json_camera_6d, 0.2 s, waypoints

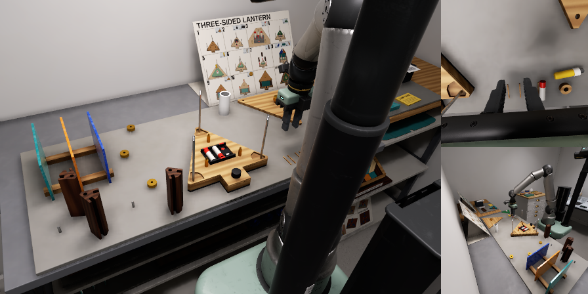R 210 -67 991, -6 78 63, 87 -26 41, 28. Base. Camera 660, 6 -77 -63
{"arm": {"position": [0.210, -0.067, 0.991], "rotation": [-0.481, -0.574, 0.662, 0.874, -0.263, 0.408], "gripper": 0.028}, "base": [0.000, 0.000, 0.000]}

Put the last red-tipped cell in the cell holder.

{"arm": {"position": [0.258, -0.049, 0.993], "rotation": [-0.480, -0.574, 0.663, 0.875, -0.265, 0.405], "gripper": 0.028}, "base": [0.000, 0.000, 0.000]}
